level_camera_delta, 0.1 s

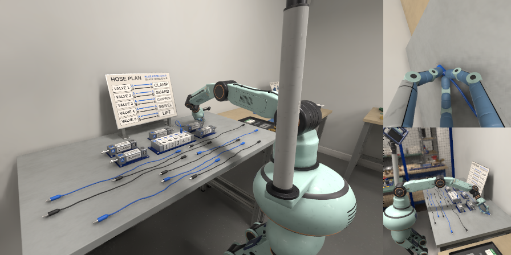R 95 458 1383, 36 69 62, -34 72 -60, 5, tips 0 -19 146, 7 0 143, -6 0 142. Base. Camera 1321, 1 36 93, 100 -3 0

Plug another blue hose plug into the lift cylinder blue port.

R501477500500500504498t500500500i489499494m510497494 B500500500
